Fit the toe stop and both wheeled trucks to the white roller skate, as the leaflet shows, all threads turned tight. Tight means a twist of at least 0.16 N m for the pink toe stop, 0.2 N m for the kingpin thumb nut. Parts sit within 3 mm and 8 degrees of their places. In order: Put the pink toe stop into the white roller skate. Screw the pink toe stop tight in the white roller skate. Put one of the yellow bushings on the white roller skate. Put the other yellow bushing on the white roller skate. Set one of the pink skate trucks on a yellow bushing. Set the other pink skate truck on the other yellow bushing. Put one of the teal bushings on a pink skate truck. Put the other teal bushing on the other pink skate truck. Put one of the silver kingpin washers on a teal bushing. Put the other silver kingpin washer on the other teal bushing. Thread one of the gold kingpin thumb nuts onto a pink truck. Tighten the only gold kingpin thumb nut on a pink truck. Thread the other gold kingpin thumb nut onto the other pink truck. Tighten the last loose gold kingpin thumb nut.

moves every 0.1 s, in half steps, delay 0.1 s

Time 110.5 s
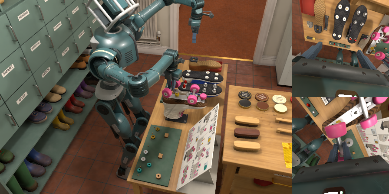C542 R522748546500600500593500462016e485689480 L563714618499600501475501403110e524670680

R509526552500462500500e539510539
R506530533502486499500
R503522515
R501512504
hold
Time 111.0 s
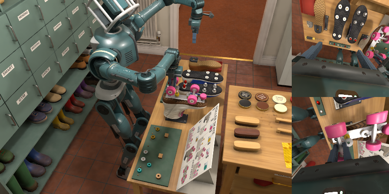C542 R524754553500600500596500473016e491692486 L563714618499600501475501403110e524671680

hold
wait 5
R502500499
R504504499
R503508500
R500508500
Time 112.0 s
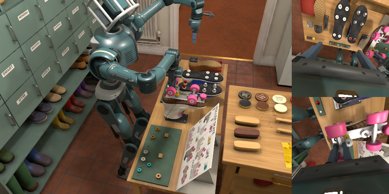C542 R524754552500600500596500473016e491693486 L563714618499600501475501403110e524671680

R500508500
R500506500
R500506500
R500506500
R500504500
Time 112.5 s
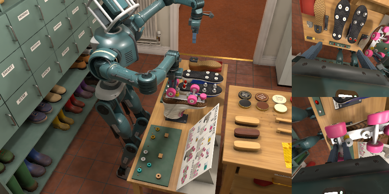C542 R524757552500600500596500473016e491694486 L563714618499600501475500403110e524671680

R500504500
R500506500
R500508500
R498508501
R498506501
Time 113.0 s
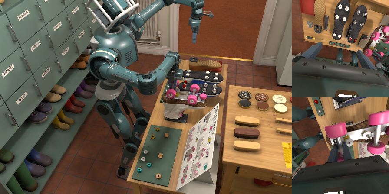C542 R524759552500600500596500473016e491695486 L563714618499600501475500403110e524671680

R500504500498500501500
R500504500
R500506500
R500508500
R500510500
